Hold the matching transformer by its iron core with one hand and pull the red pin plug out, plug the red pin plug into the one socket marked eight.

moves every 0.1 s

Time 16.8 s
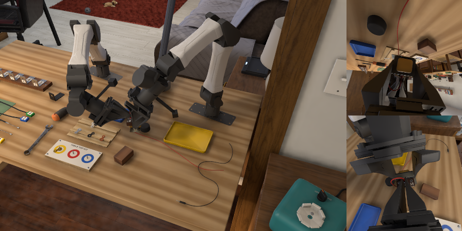C540 R464682468580559491497490401005 L466691468434575493498489401051

L495490496497500504500
hold
R504493501499499496500
hold
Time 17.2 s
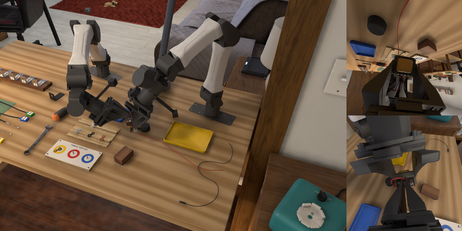C540 R464682468580559491497490401005 L466691468434575494498489401051

hold
R503495500499499498516 L492486495496500506500
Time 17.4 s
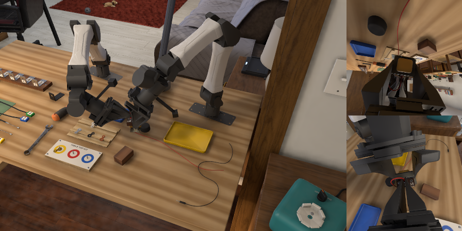C540 R464683468580559491497490401005 L466691468434575494498489401051

R502497500499499499500 L489482494495500507500
R501498500500500499500 L487480492495501508500
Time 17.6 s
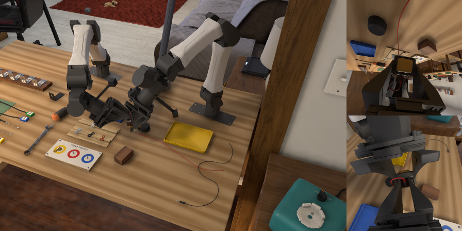C540 R464683468580559491497490401021 L466691468434575493498489401051

R500499501500500500500 L485479492495501510500
R495496502 L485478493
